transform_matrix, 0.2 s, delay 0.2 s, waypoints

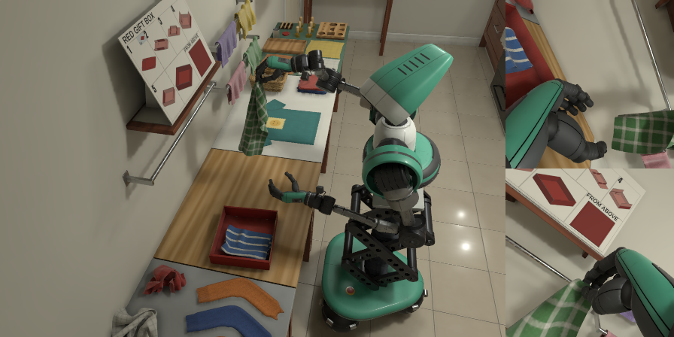R 555 -41 540, 64 6 -77, 76 7 64, 0, tips 17 47 121, 21 59 126, 5 53 124, -12 51 122, -28 52 109. L 449 128 195, 65 -74 18, -76 -63 17, 57, tips 15 -11 124, 21 -83 126, 4 -83 125, -12 -84 121, -28 -86 109. Base. Camera 209 1222 1303, 22 -70 -68, -97 -26 -6
right matrix: -0.094 0.764 0.639 0.555 0.996 0.070 0.062 -0.041 0.002 0.642 -0.767 0.540; gripper: 0.000; thumb: 0.017 0.047 0.121; index: 0.021 0.059 0.126; middle: 0.005 0.053 0.124; ring: -0.012 0.051 0.122; little: -0.028 0.052 0.109
left matrix: 0.008 -0.761 0.649 0.449 0.249 -0.627 -0.738 0.128 0.969 0.167 0.184 0.195; gripper: 0.057; thumb: 0.015 -0.011 0.124; index: 0.021 -0.083 0.126; middle: 0.004 -0.083 0.125; ring: -0.012 -0.084 0.121; little: -0.028 -0.086 0.109
base: 0.000 0.000 0.000

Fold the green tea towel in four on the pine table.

right matrix: 0.220 0.749 0.625 0.556 0.976 -0.164 -0.146 -0.041 -0.007 0.642 -0.766 0.540; thumb: 0.021 0.079 0.100; index: 0.020 0.033 0.114; middle: 0.005 0.044 0.120
left matrix: 0.010 -0.769 0.640 0.449 0.242 -0.619 -0.747 0.129 0.970 0.162 0.180 0.196; thumb: 0.015 -0.011 0.125; index: 0.021 -0.084 0.126; middle: 0.004 -0.084 0.125; ring: -0.013 -0.084 0.122; little: -0.028 -0.085 0.109
base: 0.000 0.000 0.001
